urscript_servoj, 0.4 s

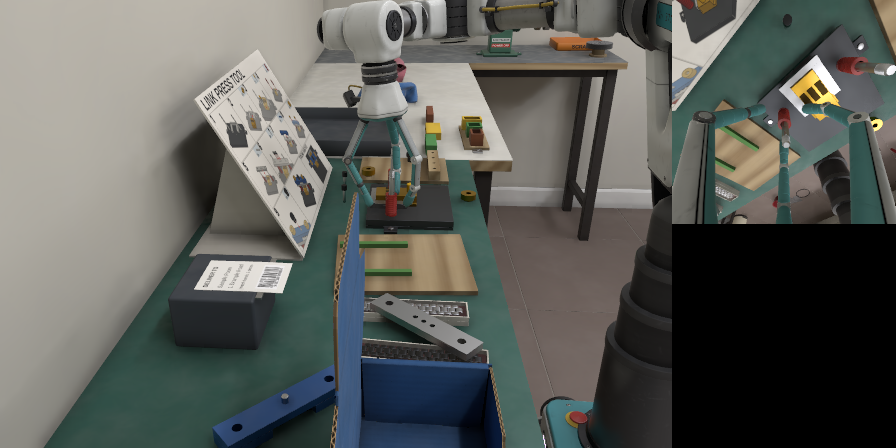R joints 86 39 -82 103 -91 94 43, 470 -80 54, -10 5 -99, -94 -35 8, 64, tips 0 -38 200, 33 19 200, -33 19 199. Torso joints 281. Base. Camera 409 926 480, 14 -89 -43, -99 -15 -2
servoj([1.4996, 0.6861, -1.4320, 1.7918, -1.5802, 1.6352, 0.7499])
rq_move(162)
set_thumb([0.000, -0.038, 0.200])
set_index([0.033, 0.019, 0.200])
set_middle([-0.033, 0.019, 0.199])
set_torso([0.281])
set_base([0.000, 0.000, 0.0000])

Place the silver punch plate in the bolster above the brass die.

servoj([1.5228, 0.6326, -1.4180, 1.8564, -1.5540, 1.6596, 0.8703])
rq_move(161)
set_thumb([0.000, -0.039, 0.200])
set_base([0.000, 0.000, 0.0001])
